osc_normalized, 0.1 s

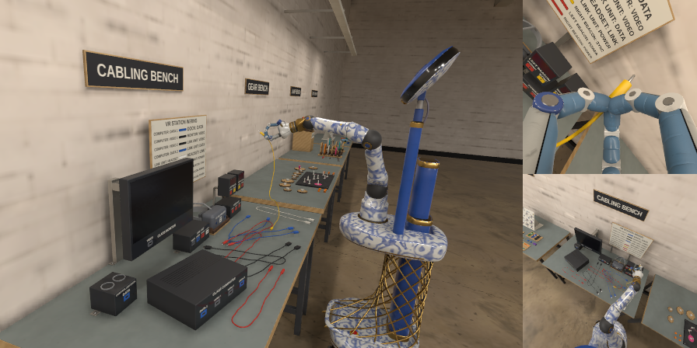R 674 119 480, 93 6 -36, 22 -87 43, 0, tips 0 -8 134, 5 4 131, -7 7 135. Base. Camera 144 1773 702, 30 -92 -24, -95 -32 6

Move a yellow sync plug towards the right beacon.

[0.032, -0.070, -0.123, 0.008, 0.043, -0.013, 0.63, 0.000, 0.000, 0.000, 0.000, 0.000, 0.000, 0.000, 0.000, 0.000, 0.000, 0.000, 0.000]
